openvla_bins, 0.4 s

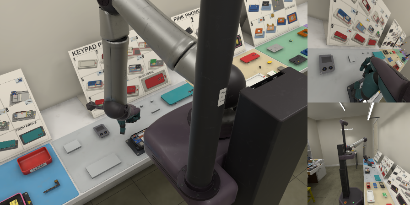R -108 93 1182, 2 75 66, 21 -65 73, 22, tips 17 21 106, 17 72 108, 6 43 74, -10 41 66, -21 39 59. Base. Camera 904, -2 -75 -66

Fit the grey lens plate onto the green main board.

80 133 141 133 194 184 58 128 128 128 128 128 128 128 128 128 128 128 128 128 128 128 128 128 128
